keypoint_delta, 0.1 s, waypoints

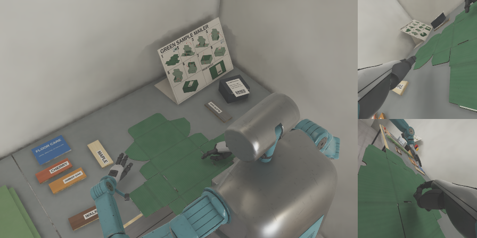R 182 1345 936, -31 95 4, -94 -31 11, 0, tips 34 78 95, 29 111 121, 5 40 65. L -234 1340 824, 3 97 26, -12 26 -96, 29, tips 55 -104 75, 27 -143 97, 4 -153 103. Base. Camera 2181, 1 75 66, 100 -1 0

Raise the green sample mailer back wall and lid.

R500500500500500500500500500t519516490i498524485m499548555 L501500500499501496499499504t501499499i500500500m500500499 B500500500
